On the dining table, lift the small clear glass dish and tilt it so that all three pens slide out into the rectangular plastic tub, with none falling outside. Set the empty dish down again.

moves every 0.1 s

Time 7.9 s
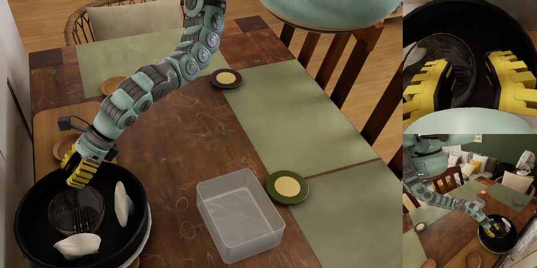C545 R432685399439568458453512588033e493648450

hold
hold
hold
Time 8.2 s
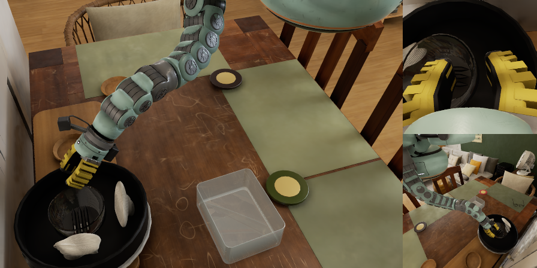C545 R432685399439568458453512588033e492648451

hold
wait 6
R498510498
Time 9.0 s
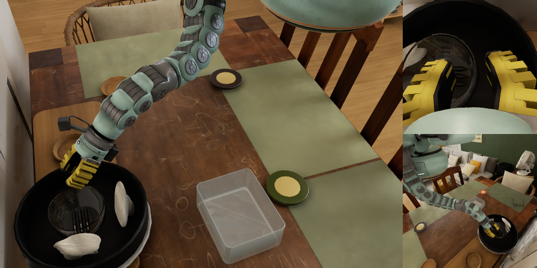C545 R432686399439568458453512588033e492648451

R496521496
R495531495
